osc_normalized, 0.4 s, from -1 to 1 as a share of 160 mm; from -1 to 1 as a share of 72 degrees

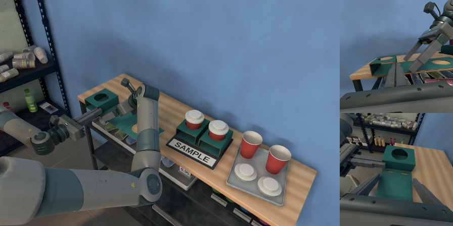R 670 -3 17, 6 72 -70, 100 -9 0, 119. L 617 56 25, 100 -9 1, -9 -100 3, 2. Base. Camera 51 -647 724, 67 40 -63, 55 -83 6

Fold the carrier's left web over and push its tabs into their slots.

[0.000, 0.000, 0.000, 0.000, 0.000, 0.000, -1.00, 0.002, 0.018, -0.014, 0.000, 0.000, 0.000, 0.84, 0.000, 0.000, 0.000]
